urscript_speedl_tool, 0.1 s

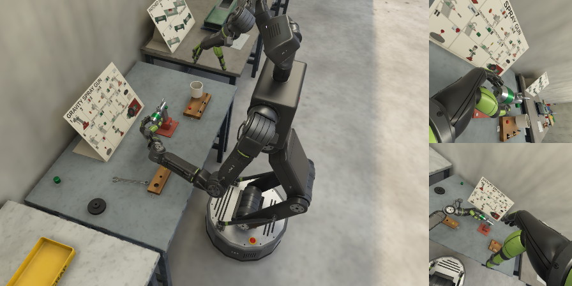R 23 744 1008, 0 100 0, -95 0 31, 96, tips 15 -12 123, 21 106 124, 4 106 125, -13 107 122, -28 104 102. L -223 1108 1050, 31 1 95, 90 -31 -29, 52, tips 15 -13 125, 23 -80 125, 6 -80 125, -10 -41 58, -22 -41 53. Base. Camera 2042, 4 77 64, 100 -6 0

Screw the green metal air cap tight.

speedl(in_tool([0.000, 0.000, 0.000, 0.00, 0.00, 0.00]), a=5) # right
rq_move(0) # right
set_thumb([0.000, 0.000, 0.000]) # right
set_index([0.000, 0.000, 0.000]) # right
set_middle([0.000, 0.000, 0.000]) # right
set_ring([0.000, 0.000, 0.000]) # right
set_little([0.000, 0.000, 0.000]) # right
speedl(in_tool([-0.001, 0.000, 0.007, -0.01, 0.02, -0.10]), a=5) # left
rq_move(112) # left
set_thumb([0.000, 0.017, 0.000]) # left
set_index([0.000, -0.013, 0.000]) # left
set_middle([0.000, -0.018, 0.000]) # left
set_ring([0.000, 0.009, 0.017]) # left
set_little([-0.001, -0.003, 0.010]) # left
set_base([0.000, 0.000, 0.00])
